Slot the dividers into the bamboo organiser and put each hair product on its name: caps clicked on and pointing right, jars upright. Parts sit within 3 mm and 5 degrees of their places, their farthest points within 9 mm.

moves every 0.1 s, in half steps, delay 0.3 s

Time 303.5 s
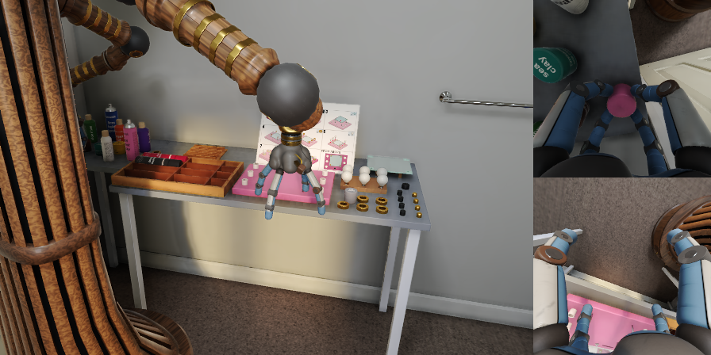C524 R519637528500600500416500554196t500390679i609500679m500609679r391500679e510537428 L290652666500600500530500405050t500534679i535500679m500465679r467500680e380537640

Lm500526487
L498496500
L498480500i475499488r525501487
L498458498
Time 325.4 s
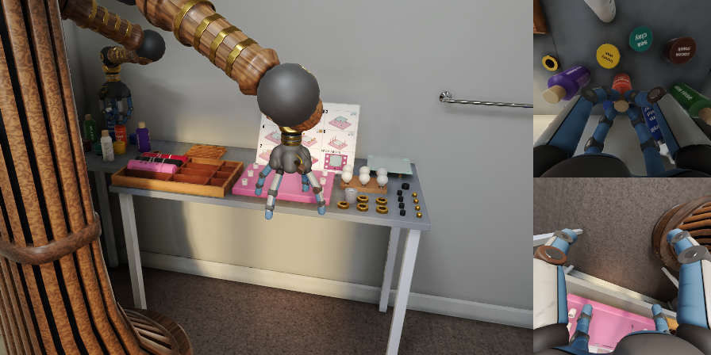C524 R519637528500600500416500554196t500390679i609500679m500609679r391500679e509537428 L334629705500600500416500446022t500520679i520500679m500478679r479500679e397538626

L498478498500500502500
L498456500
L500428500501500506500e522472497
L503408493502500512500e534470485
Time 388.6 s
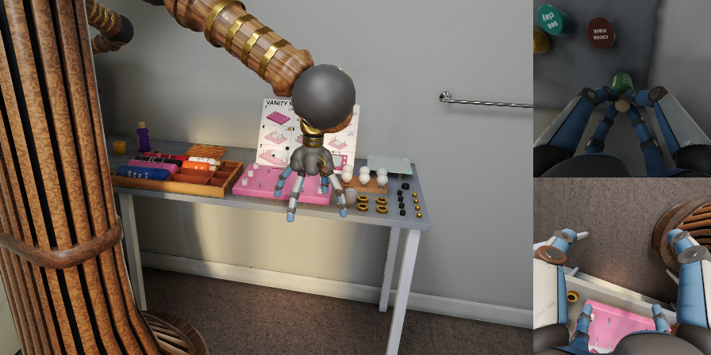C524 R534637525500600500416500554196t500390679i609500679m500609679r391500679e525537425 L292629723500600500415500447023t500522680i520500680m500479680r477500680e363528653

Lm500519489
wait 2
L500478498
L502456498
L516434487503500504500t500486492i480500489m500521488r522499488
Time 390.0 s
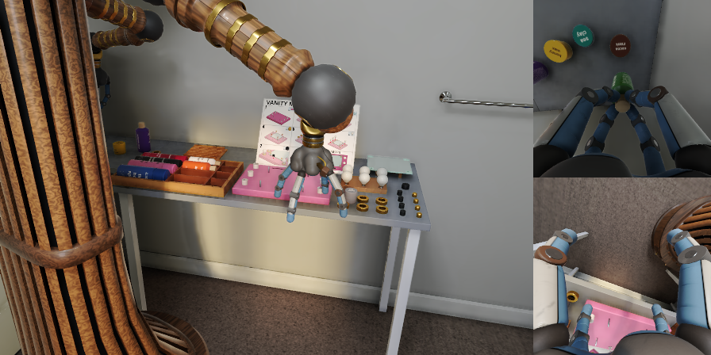C524 R534637524500600500416500554196t500390679i609500679m500609679r391500679e525537425 L307615712483598505416489446020t500520678i519500678m500480679r479500679e396524642

L581500439504498528500e584538376
L581500439504498528500e571538371
L581502437504500528500e558538367
L585502436504500526500e546534367
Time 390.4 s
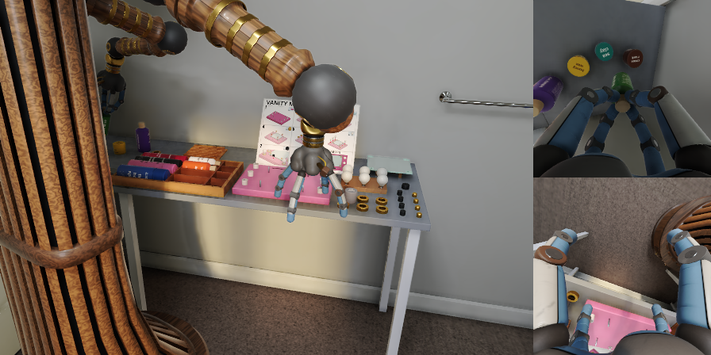C524 R534637524500600500416500554196t500390679i609500679m500609679r391500679e525536425 L325614698464593509420475446020t500520678i519500678m500480679r479500679e421532618

L585502434504500524500e534530371
L583500436503500522500e523526379
L583502436503498522500e513522389
L583502436503498520500e506518398
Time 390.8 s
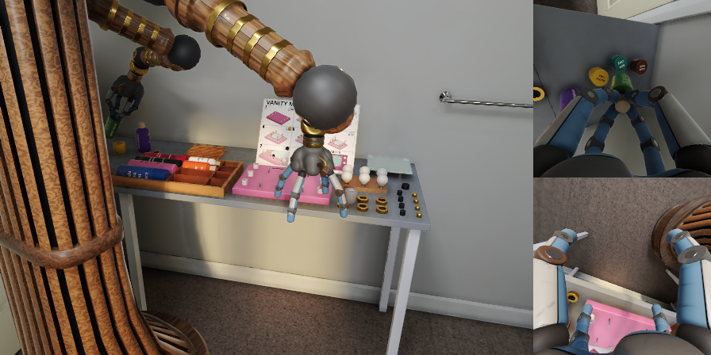C524 R534637524500600500416500554196t500390679i609500679m500609679r391500679e525537425 L343615684446583513427462444020t500520679i519500678m500480679r479500679e434540588

L583502436501500516500e504514406
L583500436500500514500e501508415
L583500436502498512500e498504423
L583500436502498510500e497500432
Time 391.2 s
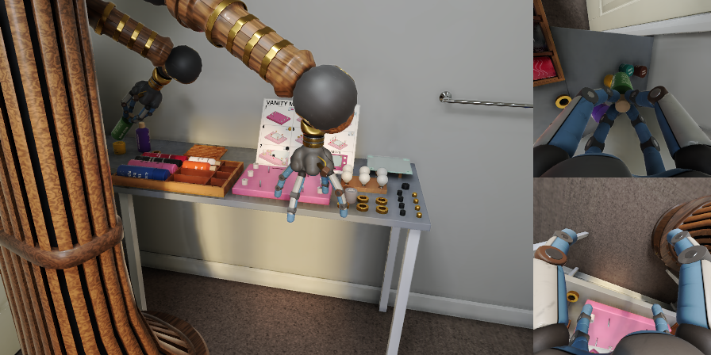C524 R534637524500600500416500554196t500390679i609500679m500609679r391500679e525537425 L359614672435574516433454442020t500520679i519500678m500480679r479500679e438545561

L583502436499498508500e499494439
L583500436499498506500e500490447
L583500436e500486451
L583498436498500502500e501482457
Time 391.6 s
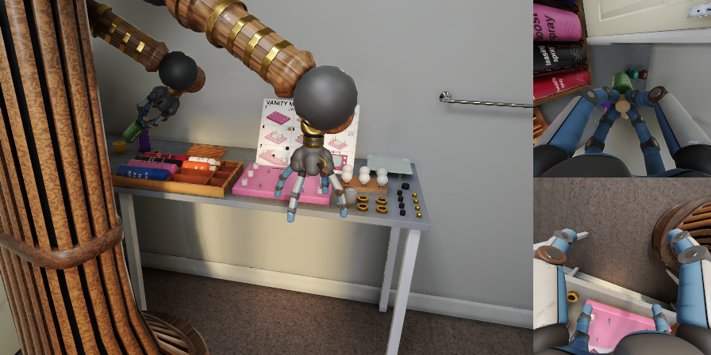C524 R534637524500600500416500554196t500390679i609500679m500609679r391500679e525537425 L380614656428567518438448441020t500520679i519500678m500480679r479500679e438546542

L583498436e502480461
L583500436e503482467
L581500437i476501485r527499483e504482471
L583498436e504480475
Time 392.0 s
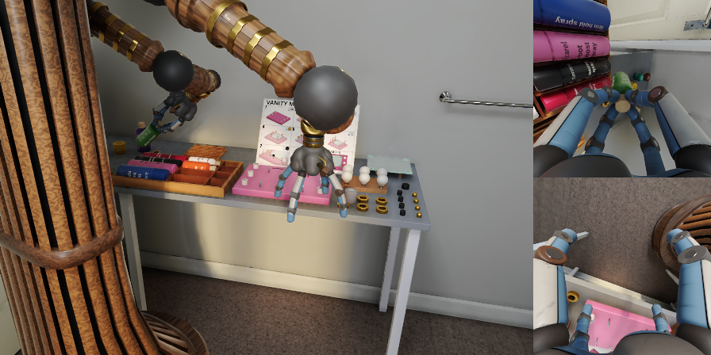C524 R534637524500600500416500554196t500390679i609500679m500609679r391500679e525537425 L399615642426564518440447441020t500520679i519500678m500480679r479500679e437544530

L583498436e505480481
L581498437e506482485
L581498437e506482489
L578506439e508486497
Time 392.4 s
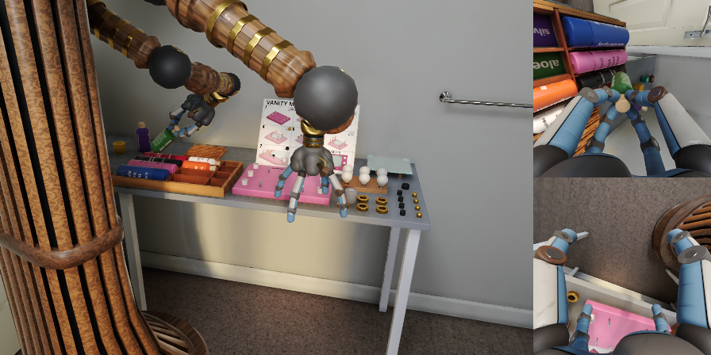C524 R534637524500600500416500554196t500390679i609500679m500609679r391500679e525537425 L418615628426564518440446441020t500520679i519500678m500480679r479500679e437540521

L567524447e506496509
L549538462
L522540482
L501532496
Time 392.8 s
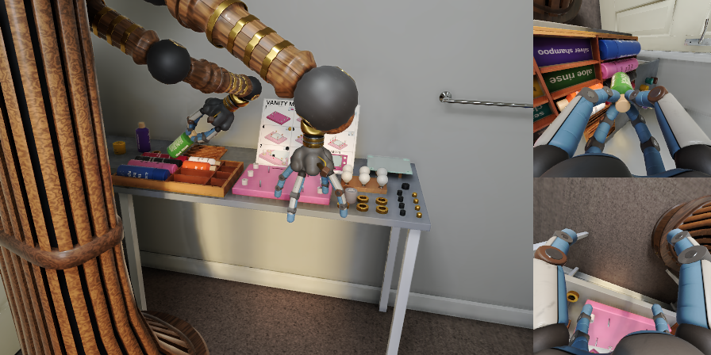C524 R534637524500600500416500554196t500390679i609500679m500609679r391500679e525537425 L436615614425564518440446441020t500520679i519500678m500480679r479500679e438536517

L496516501
hold
hold
hold
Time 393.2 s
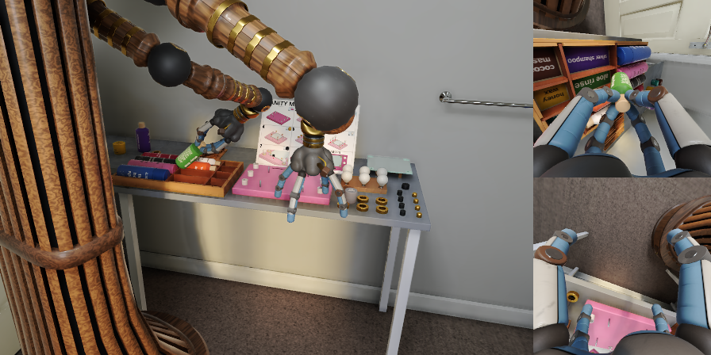C524 R534637524500600500416500554196t500390679i609500679m500609679r391500679e525537425 L443624609425564517440446441020t500520679i519500678m500480679r479500679e437539520

hold
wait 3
Lt499482489i477502486
L494496499
hold
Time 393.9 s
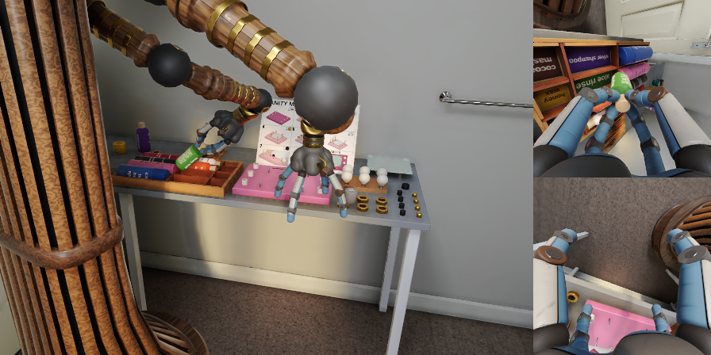C524 R534637524500600500416500554196t500390679i609500679m500609679r391500679e525537425 L443624609426565517440446441020t500520679i519500678m500480679r479500679e437539520

hold
L498498500
hold
hold
L498508498500500502500
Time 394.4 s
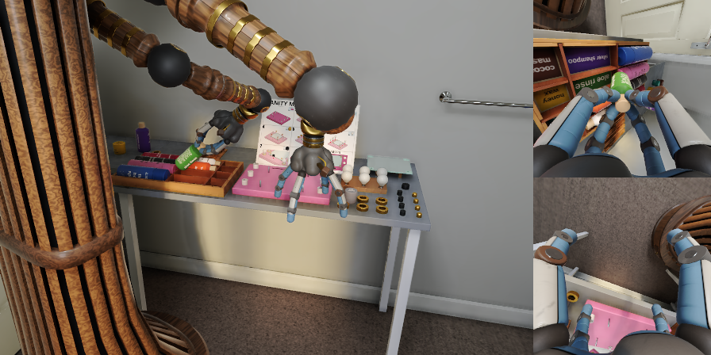C524 R534637524500600500416500554196t500390679i609500679m500609679r391500679e525537425 L443624609426565517440446441020t500520679i519500678m500480679r479500679e437539520

L496520501
L496526501
L496526501
L498526500e501508516
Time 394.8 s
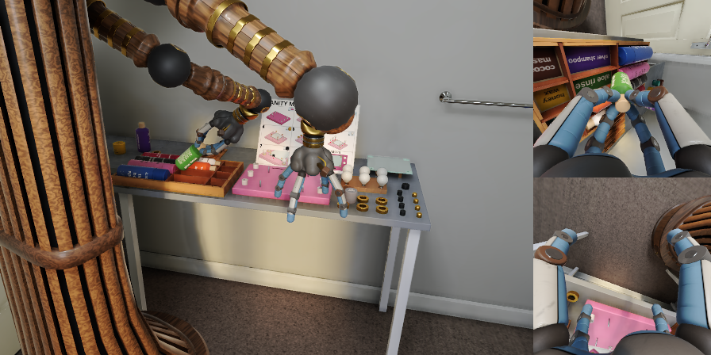C524 R534637524500600500416500554196t500390679i609500679m500609679r391500679e525537425 L443625609425564517440446441020t500520679i519500678m500480679r479500679e437539520

L496524501t499485492i481501490m500521488r522499487e502506516
L498512498t500494497i493500497m500508496r509500496
L498502498t500501500i501500500m500499500r499500500
Lt500501500m500499500r499500500
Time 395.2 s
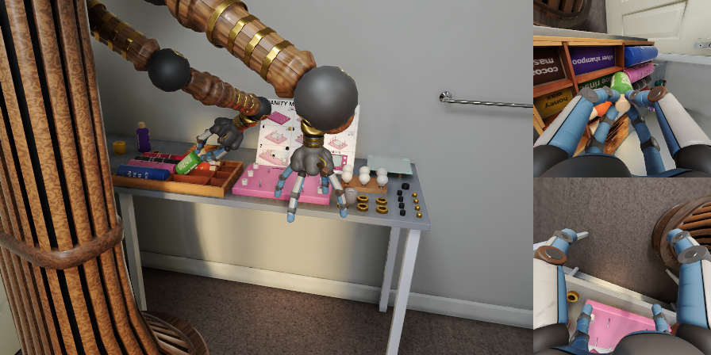C524 R534637524500600500416500554196t500390679i609500679m500609679r391500679e525537425 L443632610425564517440446441020t500520679i519500678m500480679r479500679e437542523

Lt500502499i501500499m500499499r499500499
Lt500502499i502500499m500498499r498500499
hold
Li502500500
L498500498
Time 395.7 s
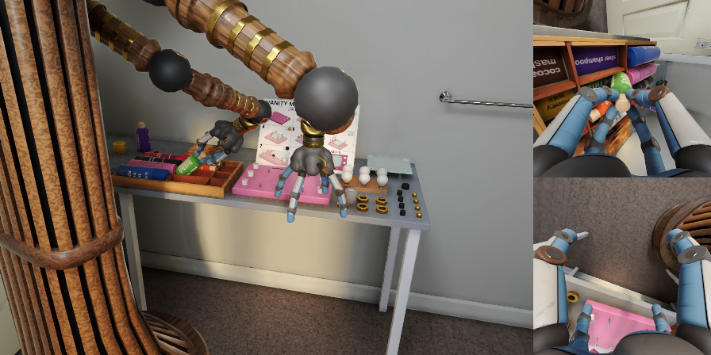C524 R534637524500600500416500554196t500390679i609500679m500609679r391500679e525537425 L443633610425564517440446441025t500522679i521500679m500478679r477500680e437543524

L506508497
L515520496
L520530497
L520534497i499501500
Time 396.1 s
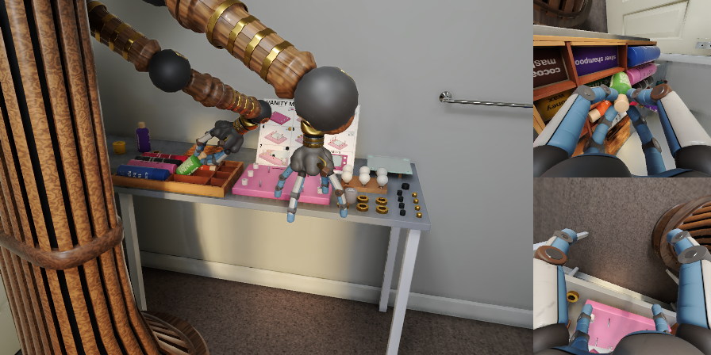C524 R534637524500600500416500554196t500390679i609500679m500609679r391500679e525537425 L443634610425564517440446441028t500524678i523500678m500476678r475500679e437543524

L517532495
L514528496m500501500
L504518497i497500499
L498508498i496500498r500499501
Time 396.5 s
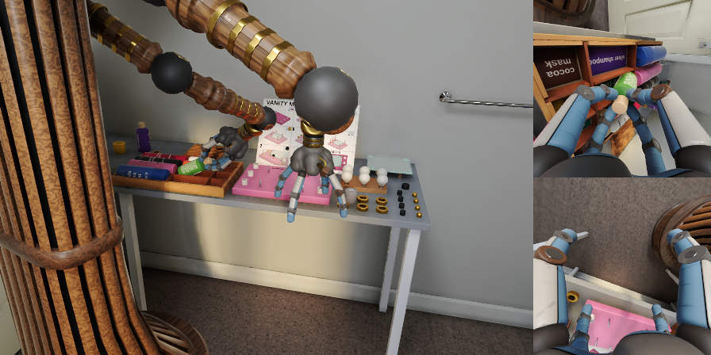C524 R534637524500600500416500554196t500390679i609500679m500609679r391500679e525537425 L448640609425563517441445441029t500524678i524500679m500476679r475500678e437545530

Li495500498m500504499
Lt500499501i496500499m500503499r501499501
Lt500499500i493499497m500507497r503499499
Lt500492496i483499492m500516492r513499494
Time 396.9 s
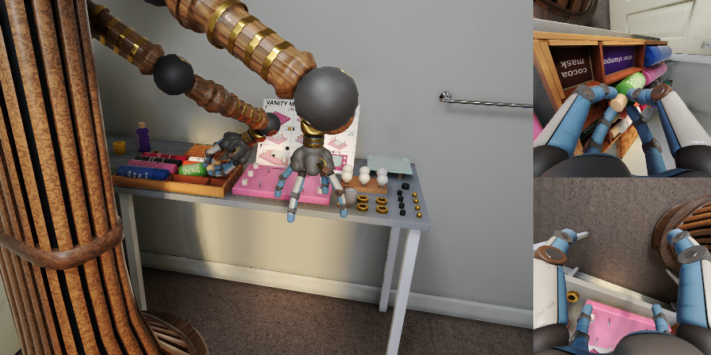C524 R534637524500600500416500554196t500390679i609500679m500609679r391500679e525537425 L450644608424563517441445441031t500524678i526501680m500474680r475501678e436547534

Lt500486491i474499485m500526485r522500487
L494500501t500485491i472499483m500528484r524500486
L486500502r518500490
L476500504m502526484r516500491
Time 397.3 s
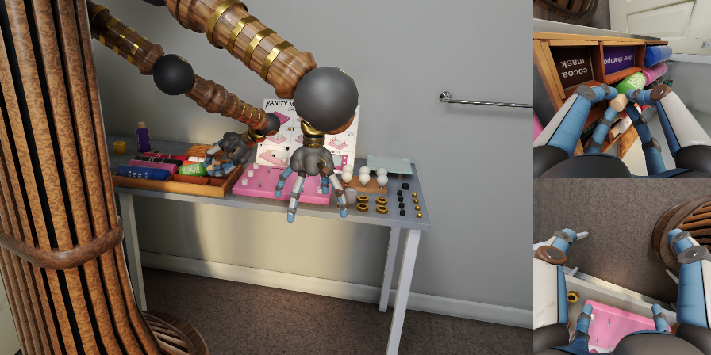C524 R534637524500600500416500554196t500390679i609500679m500609679r391500679e525537425 L450644608425563517441445441029t500523678i525501680m500475680r476500678e436547534

L470502505e498498488
L471502507t500491496i479498488m502521488r513500493
L481500505t500497498i492499496m501508496r505500497
L488502502t500501500i501500500m500499500r499500500
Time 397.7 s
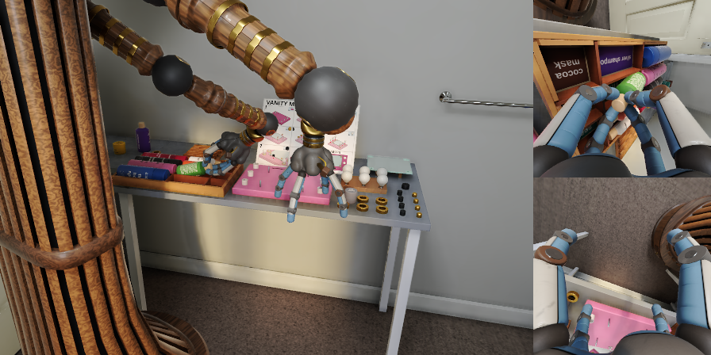C524 R534637524500600500416500554196t500390679i609500679m500609679r391500679e525537425 L448644609424563517441445441022t500519675i523502679m498477679r482500675e436547533

Li501500500m500499500
L492500501t500502501i501500500m500499500r498500501
Lt500503500i501500499m500499499r497501500
Lt500507501i505500499m500495499r493501501
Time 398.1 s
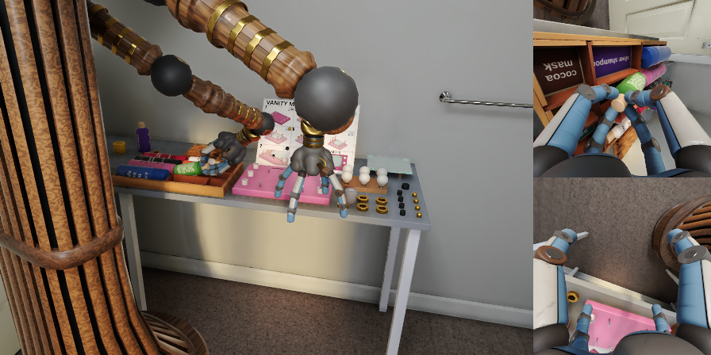C524 R534638524500600500416500554196t500390679i609500679m500609679r391500679e525537425 L445644609425563517441445441024t500519675i525503679m499475679r482500674e436547531

Lt500514503i509499499m500491499r486500503
Lt500515503i509498499m501491499r489500503
Lt500507503i506497500m501494500r493500503
Li501499501m501499501r497500502
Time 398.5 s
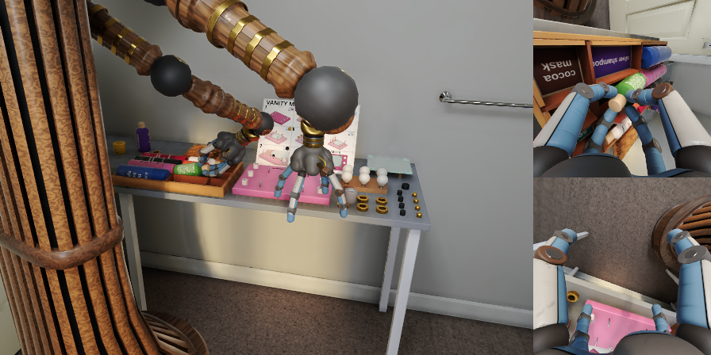C524 R534637524500600500416500554196t500390679i609500679m500609679r391500679e525537425 L445644609425564517440446441030t500522675i528502679m499473679r479500675e435547531

L496498501r498500501
L494496501t500499500i498500500m500502500
hold
L496496499m500501500
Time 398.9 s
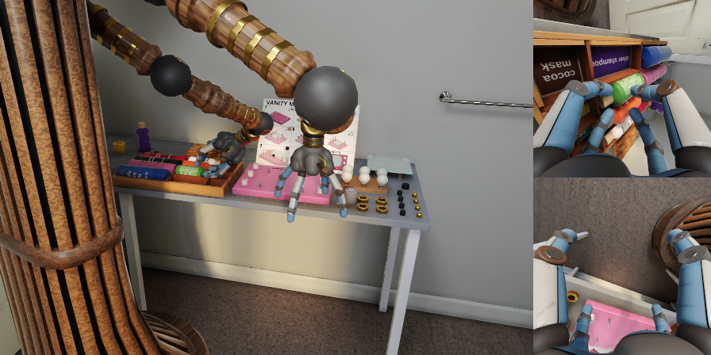C524 R534637524500600500416500554196t500390679i609500679m500609679r391500679e525537425 L445644609425564517440446441050t500534679i536500679m500464679r467500679e435547531

L494496499i499500500
L496496499
L498496500
hold
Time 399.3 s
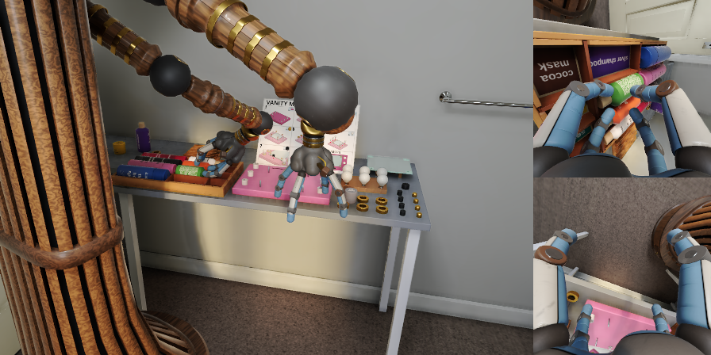C524 R534637524500600500416500554196t500390679i609500679m500609679r391500679e525537425 L444643610425564517440446441048t500534679i534500679m500466679r467500679e435547530

hold
hold
L496478499500500498500
L492454501499500494500t500498500i498500500m500503500r502500500
L478434518498498488500t500496498i494500498m500506498r505500498
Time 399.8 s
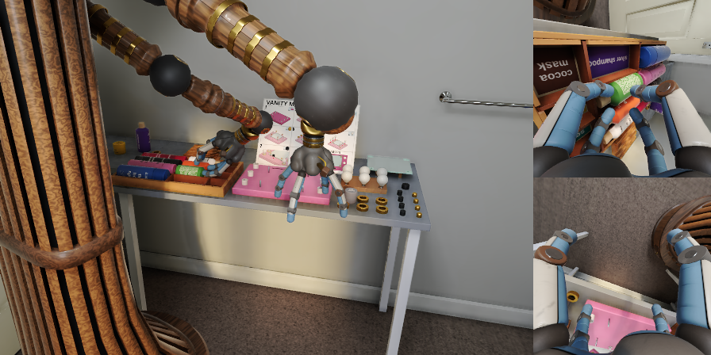C524 R534637524500600500416500554196t500390679i609500679m500609679r391500679e525537425 L444643610425564517440446441048t500534679i534500679m500466679r467500679e435547530

L459426537495498481500t500498500i498500500m500502500r502500500e516454463
L440438556494500477500t500496499i494500498m500506498r505500498e519454477
L428458570497500478500t500492497i489500495m500511495r511500496e516468501
L421472577497500480500t500501501i501500501m500498501r499500501e516482522
